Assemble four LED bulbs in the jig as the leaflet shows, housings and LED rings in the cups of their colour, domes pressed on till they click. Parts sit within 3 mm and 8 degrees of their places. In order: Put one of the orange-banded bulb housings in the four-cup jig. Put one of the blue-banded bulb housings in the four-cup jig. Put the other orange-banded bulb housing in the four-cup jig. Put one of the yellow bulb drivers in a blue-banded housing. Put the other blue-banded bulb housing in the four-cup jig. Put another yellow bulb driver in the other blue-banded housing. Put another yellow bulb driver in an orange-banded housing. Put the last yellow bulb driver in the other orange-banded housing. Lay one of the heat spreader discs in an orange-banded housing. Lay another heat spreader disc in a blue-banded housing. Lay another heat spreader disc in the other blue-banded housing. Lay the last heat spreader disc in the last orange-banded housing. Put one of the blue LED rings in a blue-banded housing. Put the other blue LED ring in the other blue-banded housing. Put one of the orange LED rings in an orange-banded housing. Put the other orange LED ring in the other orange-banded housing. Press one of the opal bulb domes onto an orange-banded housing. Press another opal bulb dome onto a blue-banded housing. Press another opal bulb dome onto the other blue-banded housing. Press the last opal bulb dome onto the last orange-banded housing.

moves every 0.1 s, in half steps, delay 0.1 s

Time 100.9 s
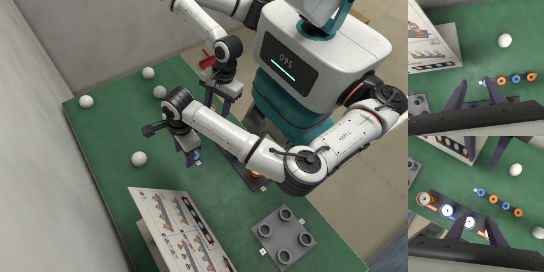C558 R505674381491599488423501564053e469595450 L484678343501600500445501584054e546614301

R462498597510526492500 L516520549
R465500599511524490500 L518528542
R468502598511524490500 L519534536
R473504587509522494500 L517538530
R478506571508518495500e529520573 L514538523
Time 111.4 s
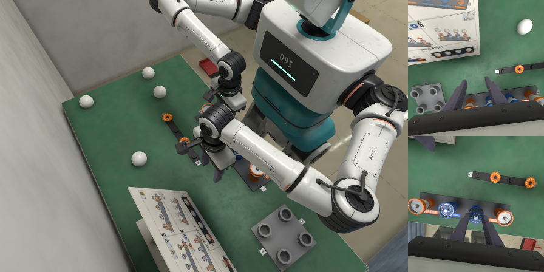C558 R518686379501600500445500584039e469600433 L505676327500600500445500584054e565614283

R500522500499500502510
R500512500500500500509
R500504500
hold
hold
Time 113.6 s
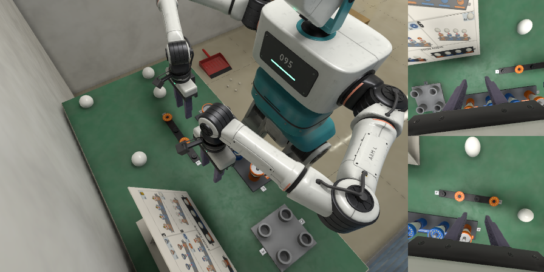C558 R475687396501600500445501584054e469607470 L505676327500600500445500584054e565614283

R424536529
R443538523501500503500e502512511
R465536513
R485528505
R494516501
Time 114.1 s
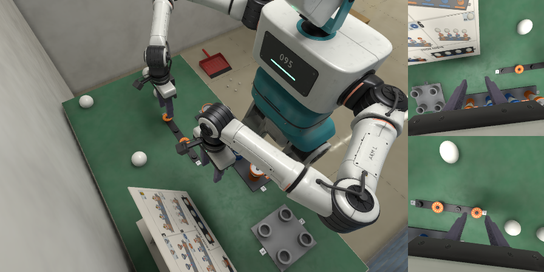C558 R462697401500600500445500584054e470611473 L505676327500600500445500584054e565614283

R498504499
hold
hold
hold
R500520500
R502538501
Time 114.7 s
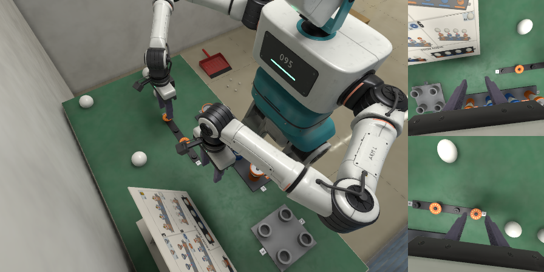C558 R462699401500600500445500584054e470612473 L505676327500600500445500584054e565614283

R502538501
R500526500
R500516500
R500510500
R500506500
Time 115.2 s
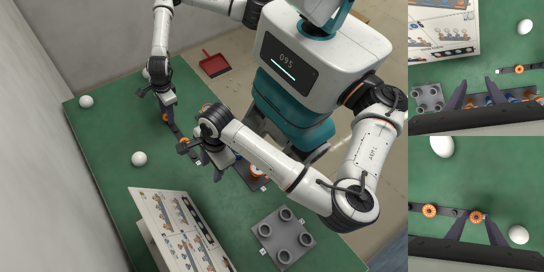C558 R462706401500600500445500584054e469615472 L505676327500600500445500584054e565614283

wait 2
R500500500500500500460
R500500500500500500460
R500500500500500500460
hold
R500500500500500500460
R500500500500500500490
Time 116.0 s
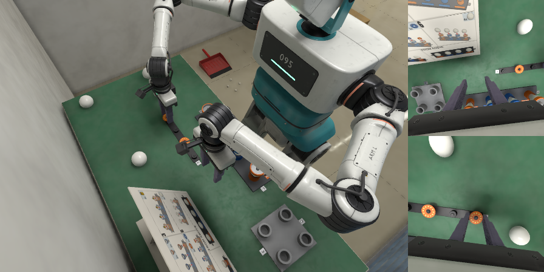C558 R462706401500600500446500584039e469615472 L505676327500600500445500584054e565614283

R500500500500500500490
R500500500500500500490
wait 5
R500496500501498498500
R500484500
R502470501
R507450500
R514434500e507470512
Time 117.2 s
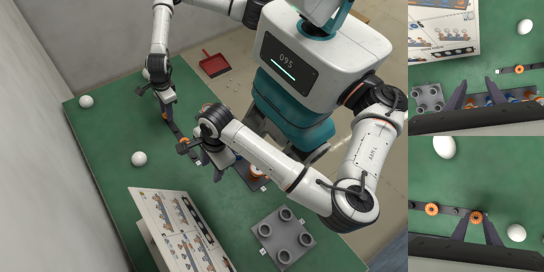C558 R462699401500600500445500583039e470613473 L505676327500600500445500584054e565614283

R539430499
R563434498
R579450499
R591468499
R598480499
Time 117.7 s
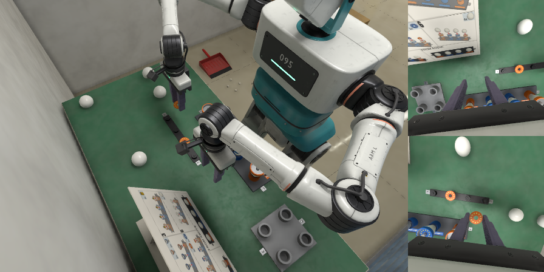C558 R480684401500600500445500583039e471606474 L505676327500600500445500584054e565614283

R598488496e495480475
R588496497e493480470
R573500497
R553504499
R533508500
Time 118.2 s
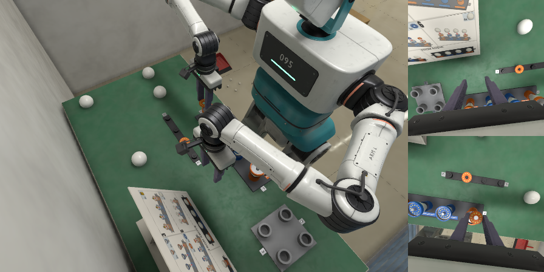C558 R502683400500600501445499583039e469602466 L505676327500600500445500584054e565614283

R514506500
hold
R500502500
hold
R500500500
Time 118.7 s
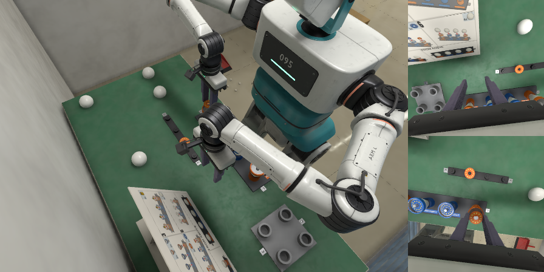C558 R504684400500600500445500583039e469602465 L505676327500600500445500584054e565614283

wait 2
R501512498499502502500 L495494504
R499524497 L487486509
R498526499 L482484512
R500522500498500499510 L479488515
R500512500498500499509 L472494518
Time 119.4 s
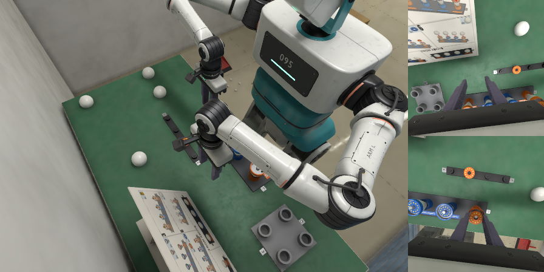C558 R504688400500600500446500584039e468605464 L502673329500600500445500584054e561612285

R500504500 L465498525
L462504530
L461508532
L461510532
L459510533
